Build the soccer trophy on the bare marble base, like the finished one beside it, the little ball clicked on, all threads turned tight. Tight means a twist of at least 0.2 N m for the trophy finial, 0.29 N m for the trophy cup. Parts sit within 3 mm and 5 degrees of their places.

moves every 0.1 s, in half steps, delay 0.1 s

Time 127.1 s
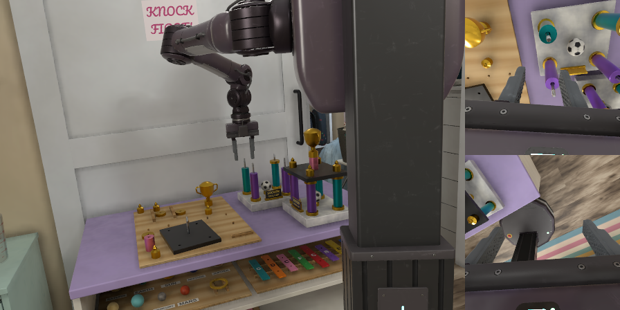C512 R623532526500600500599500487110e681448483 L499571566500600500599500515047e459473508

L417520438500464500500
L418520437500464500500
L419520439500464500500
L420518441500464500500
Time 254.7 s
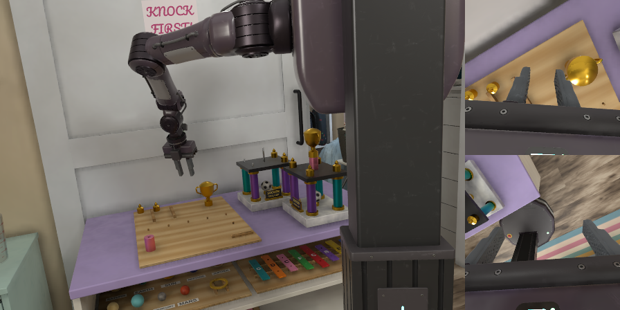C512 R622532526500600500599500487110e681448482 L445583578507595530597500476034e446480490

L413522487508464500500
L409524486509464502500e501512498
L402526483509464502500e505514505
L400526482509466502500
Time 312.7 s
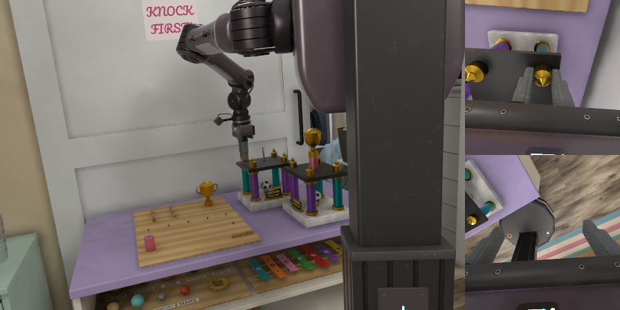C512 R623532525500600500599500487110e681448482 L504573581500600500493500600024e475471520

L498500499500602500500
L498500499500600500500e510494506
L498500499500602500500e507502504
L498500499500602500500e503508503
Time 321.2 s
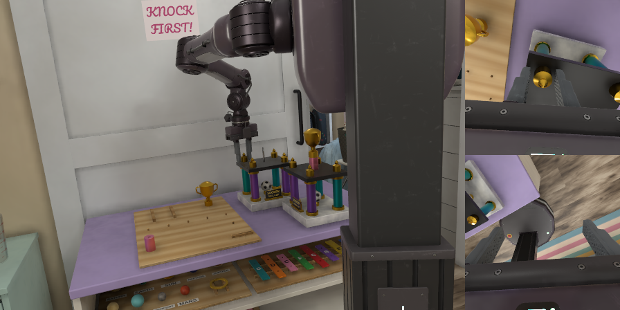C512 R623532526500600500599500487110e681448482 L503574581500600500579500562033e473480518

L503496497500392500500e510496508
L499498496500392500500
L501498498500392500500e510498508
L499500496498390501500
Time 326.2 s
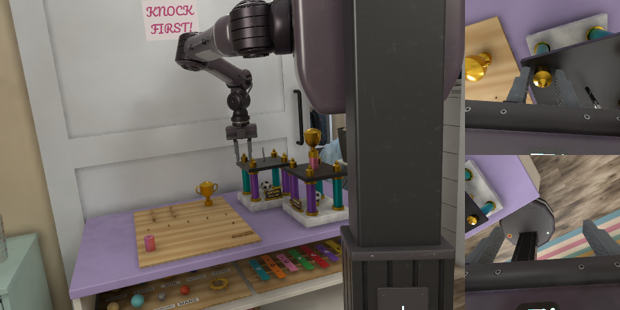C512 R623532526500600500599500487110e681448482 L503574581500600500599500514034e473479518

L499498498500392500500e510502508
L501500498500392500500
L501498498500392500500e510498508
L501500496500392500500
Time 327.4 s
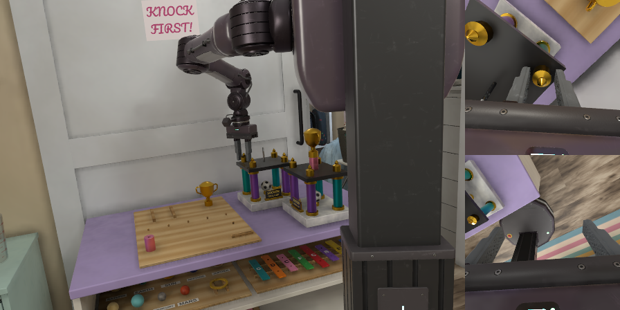C512 R623532526500600500599500487110e681447483 L503574581500600500412500548034e473480518

L502496499500438500500
L499498498500486500500
L499498498502542499500
L499498498502588499500
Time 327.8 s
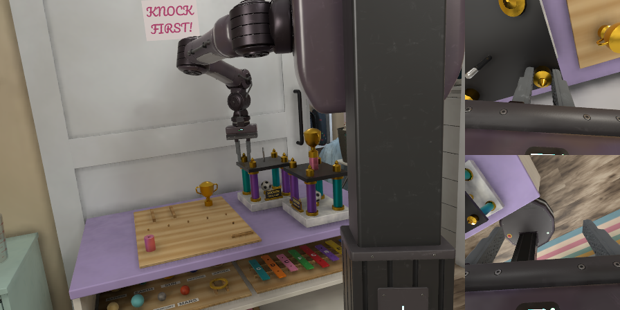C512 R623532526500600500599500487110e681448482 L503574581500600500402500518024e473480518

L499498498500606500500e513480509
L499498498500608500500
L499498498500608500500
L499498498500608500500
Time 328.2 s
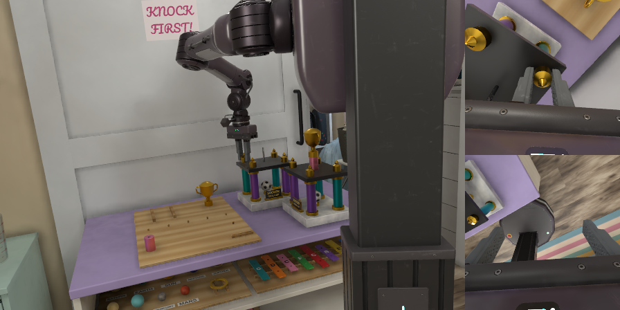C512 R623532525500600500599500487110e681448482 L503574581500600500445500583024e474476519

L499498498500608500500
L499496498500608500500
L499496498500608500500
L499496498500608500500
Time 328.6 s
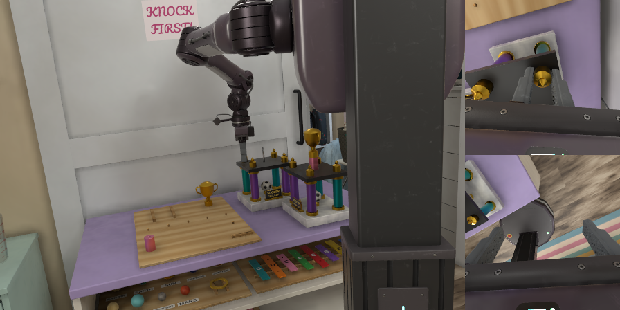C512 R623532526500600500599500487110e681448482 L503574581500600500524500597024e475473520

L499496498500608500500
L499496498500608500500
L499496498502608499500e512492505
L499496498502608499500e505500503
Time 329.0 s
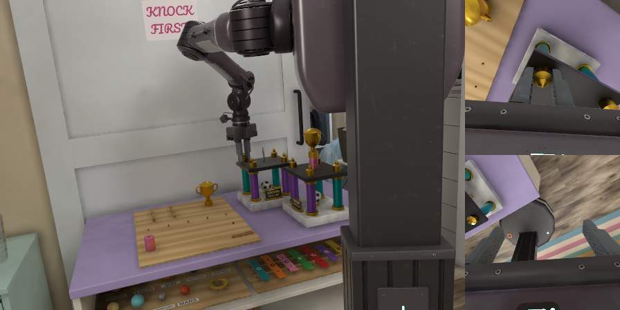C512 R623532526500600500599500487110e681447482 L503574581500600500588500547024e476469520

L499496498502608499500e502506501
L499496498502608499500e505504503
L499496498502608499500e505502503
L499496498502608499500e509504504
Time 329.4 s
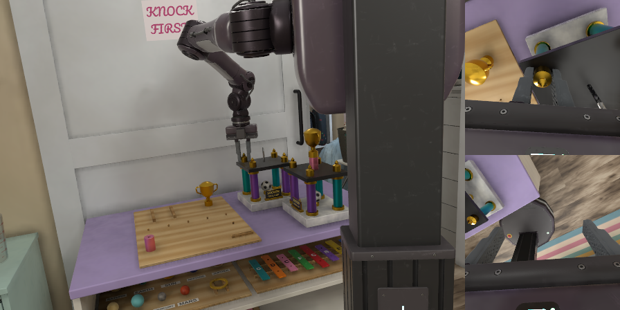C512 R623532526500600500599500487110e681447482 L503574581500600500594500466024e476469520

L499496498500608500500e503508503
L499496498500608500510
L499496498500610500500e505498505
L499496498500602500500
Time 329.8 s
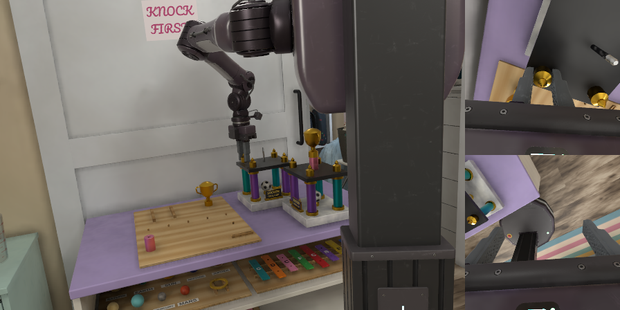C512 R623532526500600500599500487110e681448482 L503574581500600500538500407024e476469520

L499496496500562500500
L501498496500520500500
hold
L501500498500500500500
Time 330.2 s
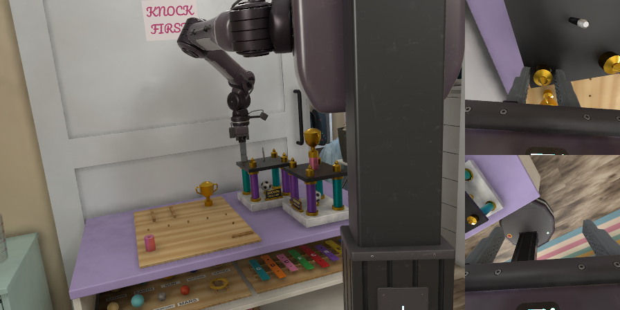C512 R623532526500600500599500487110e681448482 L503574582500600500501500400034e477468520

hold
hold
hold
L501498496500454500500
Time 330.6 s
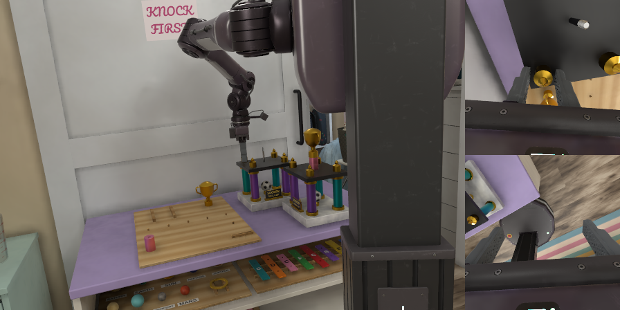C512 R623532526500600500599500487110e681448482 L503574582500600500500500400034e477468520

L501498496500408500500
L497498497500392500500
L499498498500392500500
L501498498500392500500
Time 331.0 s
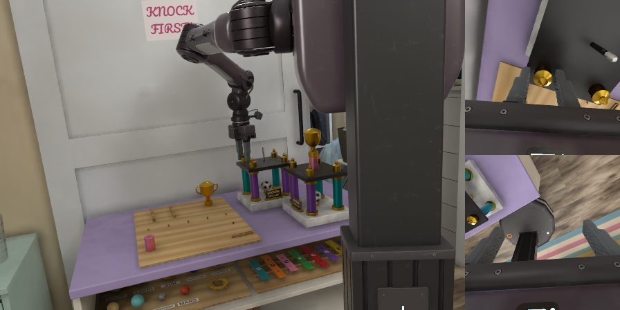C512 R623532526500600500599500487110e681448482 L503574581500600500570500428034e475473520

L499498498500392500500
L499498496500392500500
L501498496500392500500
L501498498500392500500e504516501
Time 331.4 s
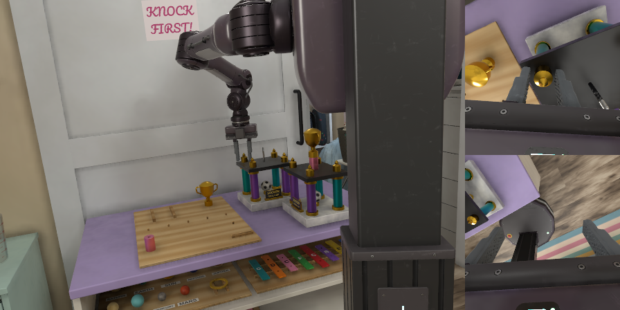C512 R623532526500600500599500487110e681448482 L503574581500600500600500503034e473478519

L499500498500392500500
L501498498500392500500e507510504
L501498496500392500500e508502506
L501498498500392500500
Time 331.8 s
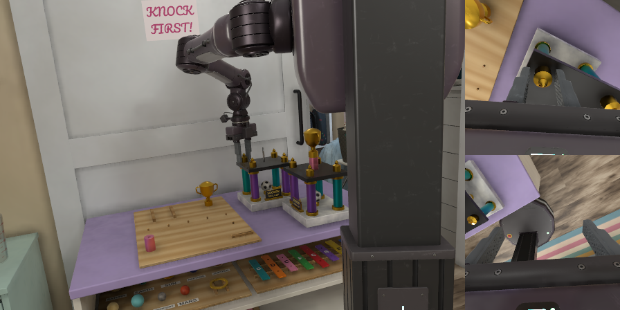C512 R623532526500600500599500487110e681447483 L503574582501600500565500576034e473479518

L499500496500392500500e508504508
L499498498500392500500
L501496498500392500500e507498504
L501498496500392500500
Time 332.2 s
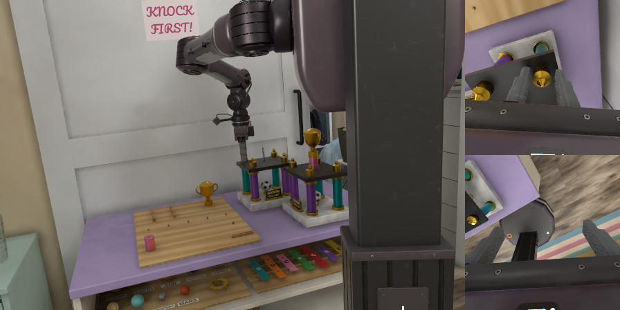C512 R623532526500600500599500487110e681447482 L503574581500600500487500599034e473480518

L502496499500392500500e510500506
L499500496498392501500e512500507
L501498498500392500479e510496508
L501498496500392500500
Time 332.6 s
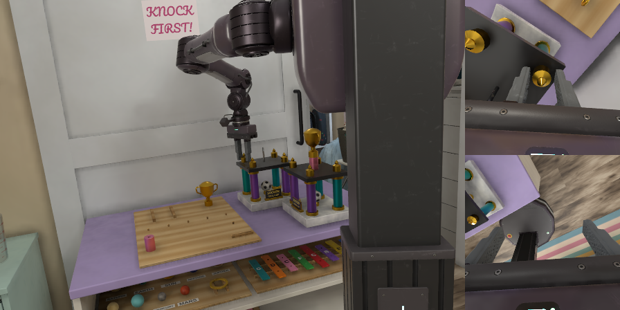C512 R623532526500600500599500487110e681447482 L503574581500600500418500557034e473480518

L499498498500398500500e507504502
L499500496500436500500
L501496498500486500500
L499496498500544500500
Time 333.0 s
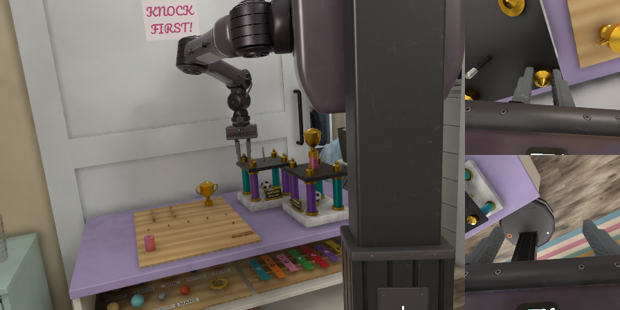C512 R623532526500600500599500487110e681448482 L503574581500600500401500513024e473480518

L499496498500588500500e512482507
L499496498500606500500
L499496498500608500500
L499496498500608500500
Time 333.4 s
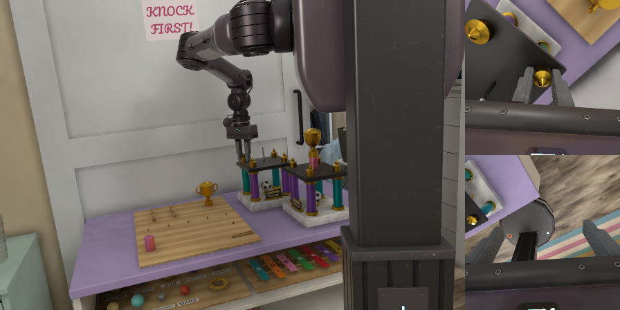C512 R623532525500600500599500487110e681447482 L503574581500600500436500577024e474476519

L499496498502608499500
L499496498502608499500
L499496498500608500500
L499496498500608500500
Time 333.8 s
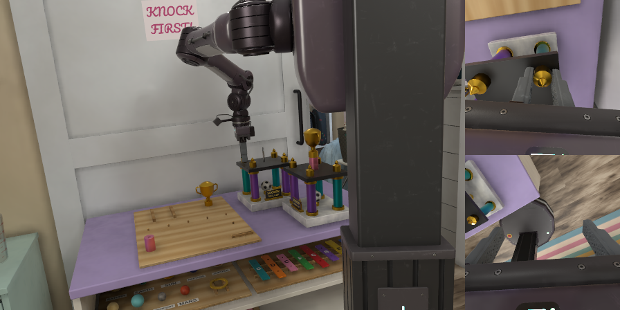C512 R623532526500600500599500487110e681447482 L503574581500600500514500599024e475473520

L499496498500610500500e517474510
L499496498502610499500e512486505
L499496498502608499500
L499496498502608499500e505500503
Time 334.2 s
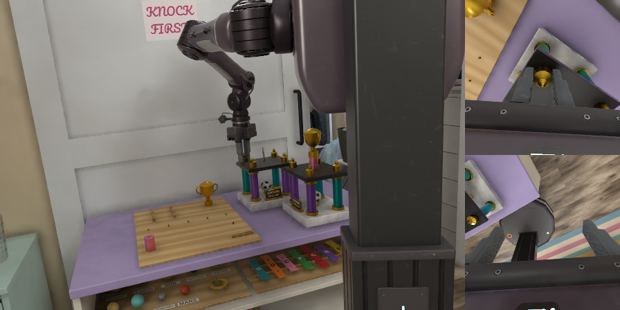C512 R623532526500600500599500487110e681448482 L503574581500600500583500556024e476469520

L499496498502608499500e505506503
L499496498502608499500e505504503
L499496498502608499500e505500503
L499496498502608499500e505500503
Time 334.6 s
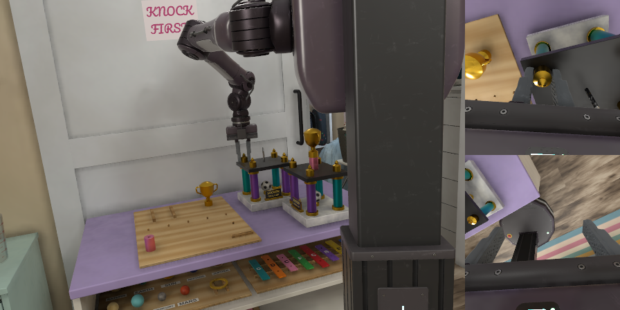C512 R623532526500600500599500487110e681448482 L503574581500600500597500476024e476469520

L499496498500608500500e503508503
L499496498500608500500
L499496498500608500510e505498505
L499496498500608500509e503506503
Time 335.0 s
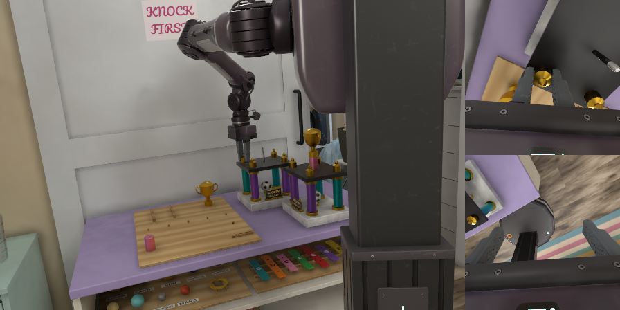C512 R623532526500600500599500487110e681447482 L503574581500600500547500412024e476469520

L499496498500602500500
L499496498500562500500
L501496496500520500500
hold
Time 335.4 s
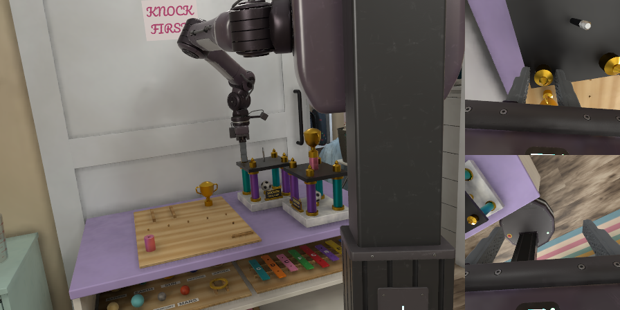C512 R623532526500600500599500487110e681448482 L503574582500600500501500400033e477469520

hold
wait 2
L501498498500454500500
L501498498500408500500
L499500496500394500500
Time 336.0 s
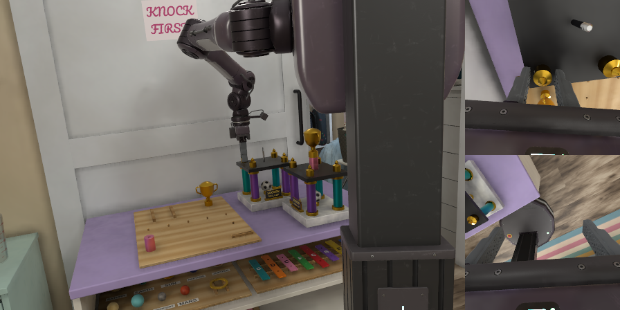C512 R623532526500600500599500487110e681448482 L503574581500600500525500403033e476471520

L499500498500394500500
L499498498500394500500
L499498496500392500500
L501498496502392499500
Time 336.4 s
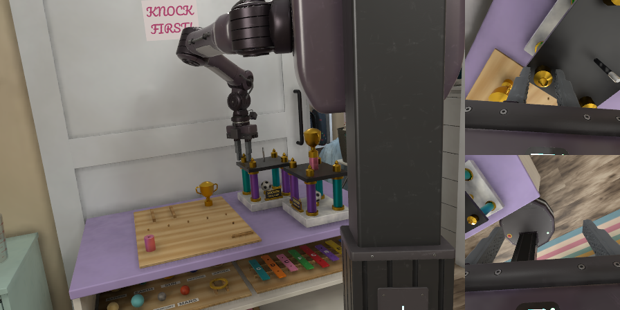C512 R623532526500600500599500487110e681448482 L503574582500600500588500453033e474476519

L501498498500392500500
L501498498500392500500
L501498498500394500500
L499498496500392500500e508500506
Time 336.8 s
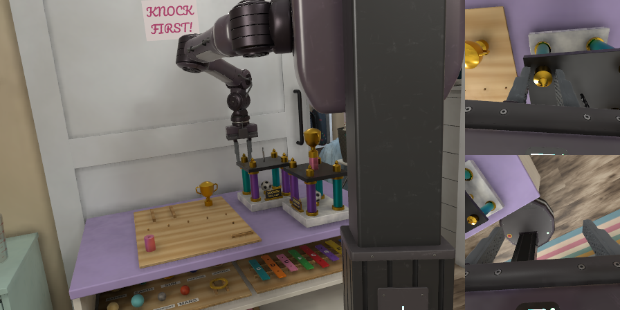C512 R623532526500600500599500487110e681448482 L503574581500600500594500533033e473480518

L499498498500392500500
L501498498500392500500e507502504
L501500496500392500500
L501496498500394500500e507500504
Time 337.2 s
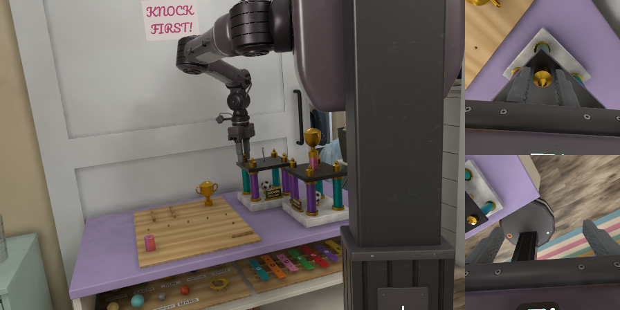C512 R623532526500600500599500487110e681448482 L503574581500600500539500592033e473480518

L501498498500392500500
L501498498500392500500e510496508
L499500496500392500500
L499496498500394500500e507500504
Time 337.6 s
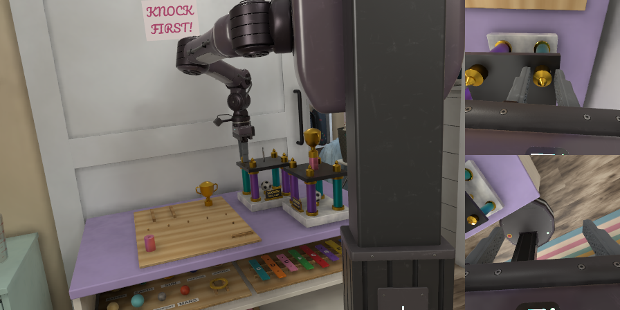C512 R623532526500600500599500487110e681448482 L503574582500600500459500591033e473480518

L499498496500392500480
L501498498500392500500e510498508
L501500496500400500500
L501496498500440500500
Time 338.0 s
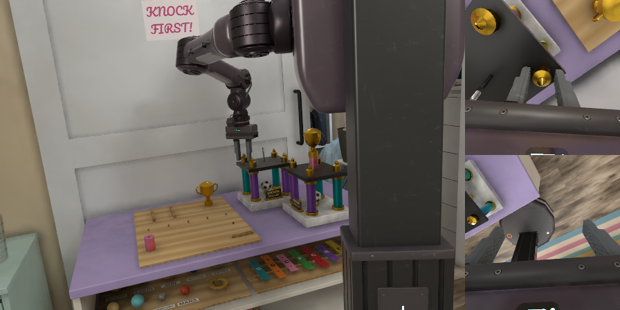C512 R623532526500600500599500487110e681448482 L503574581500600500405500532028e473480518

L499498498500486500500
L499498498500540500500
L499498498500580500500
L499498498500596500500e512478507
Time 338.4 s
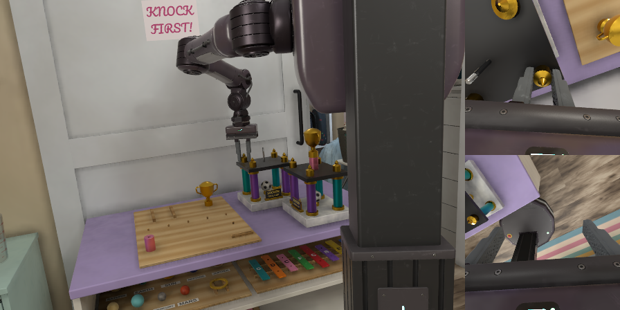C512 R623532525500600500599500487110e681448482 L503574581500600500407500536024e473479518

L499498498500600500500
L499498498500600500500
L499498498500600500500
L499498498500600500500
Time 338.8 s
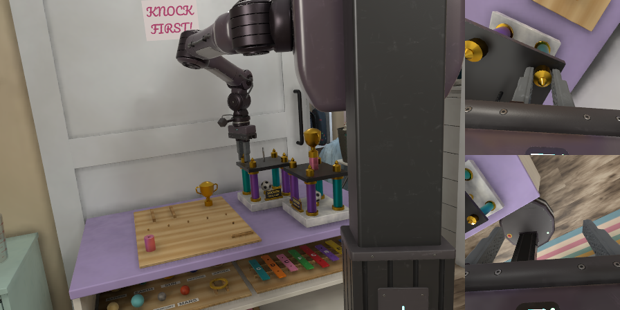C512 R623532525500600500599500487110e681447483 L503574581500600500458500591024e474475519

L499498498500600500500
L499496498500600500500
L499496498500600500500
L499496498500598500500
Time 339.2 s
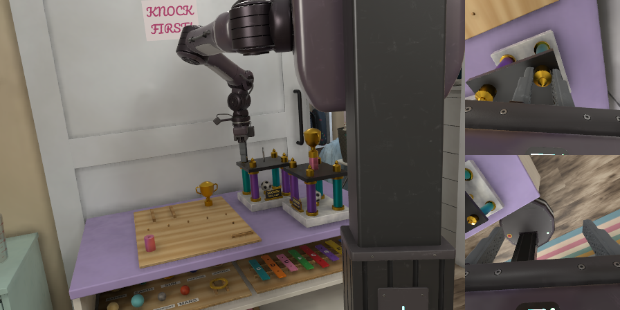C512 R623532526500600500599500487110e681447483 L503574581500600500533500594024e475472520

L499496498500598500500
L499496498500600500500e510494506
L499496498500600500500
L499496498500600500500e507506504
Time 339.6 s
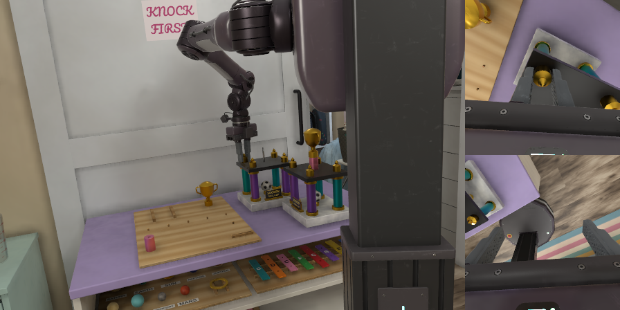C512 R623532526500600500599500487110e681448482 L503574581500600500589500545024e476469520

L499496498500600500500
L499496498500600500500e505502505
L499496496502600499500
L499496496502602499500e502500501
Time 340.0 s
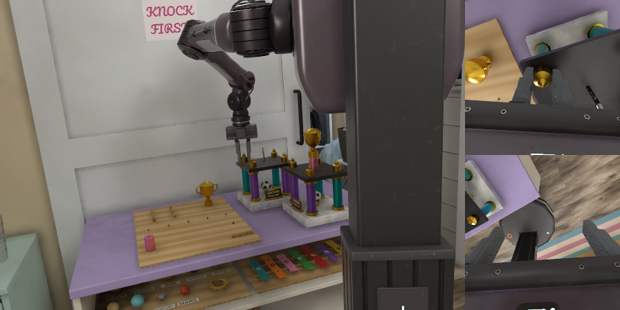C512 R623532526500600500599500487110e681447482 L503574582500600500596500471024e476469520

L499496496500604500500e507508504
L499498496500602500500
L499498498500594500500e505504505
L499498496500560500500
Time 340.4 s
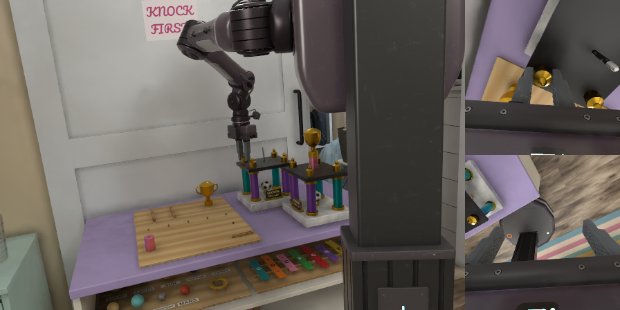C512 R623532525500600500599500487110e681448482 L504574581500600500550500413024e476470520

L498498499500524500500
L499498498
hold
L499498498500504500500
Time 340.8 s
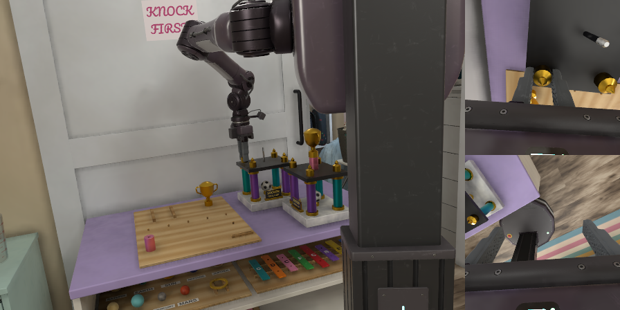C512 R623532526500600500599500487110e681448482 L503574581500600500533500406024e476470520

L499498498500520500500
L499498498501534502500
L499498498502526501500
hold
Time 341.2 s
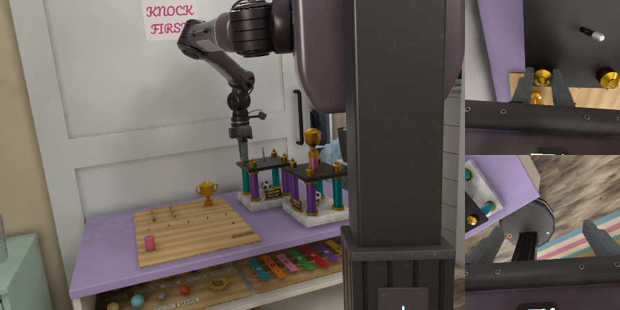C512 R623532526500600500599500487110e681448482 L503574581500600500519500402024e476469520

L499498498500504500500
hold
hold
L499498498500520500500
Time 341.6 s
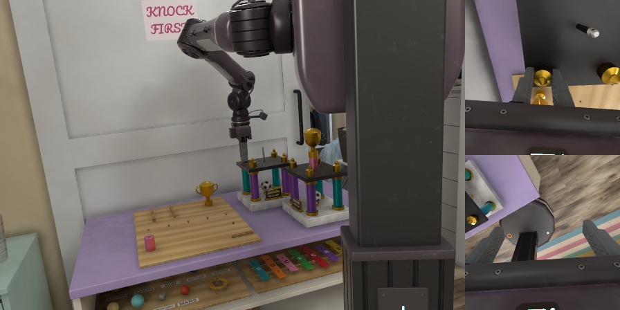C512 R623532525500600500599500487110e681448482 L503574581500600500516500401024e477469520

L499498498500536500500
L499498498500526500500
hold
hold
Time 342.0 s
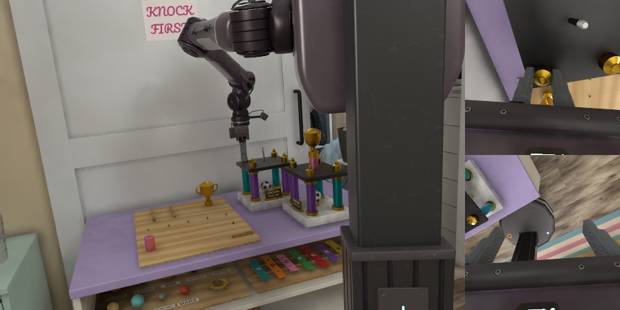C512 R623532526500600500599500487110e681448482 L503574581500600500500500400024e477468520

L501498498500522500500
L501498498500538500500
L501498498502528499500
hold
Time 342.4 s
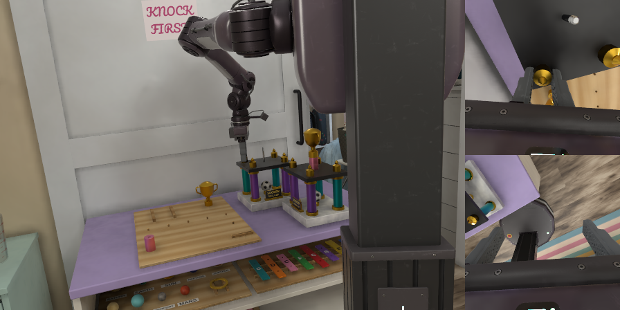C512 R623532526500600500599500487110e681448482 L503574581500600500484500401024e477467521

hold
L499498498500502500510
hold
hold
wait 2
